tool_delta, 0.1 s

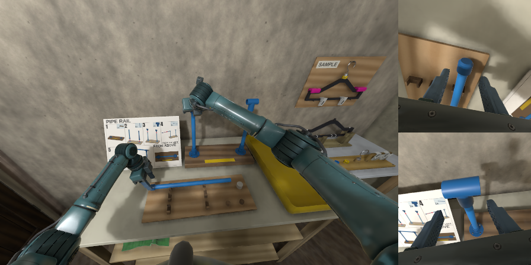R -27 268 581, -17 61 77, 98 0 21, 74. L -230 551 389, 24 97 3, -11 0 99, 52. Base. Head -6 34. Camera 1443, 0 56 83, 100 0 0

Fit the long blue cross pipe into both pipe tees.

R500500500 L505499523 B500500500 E499500
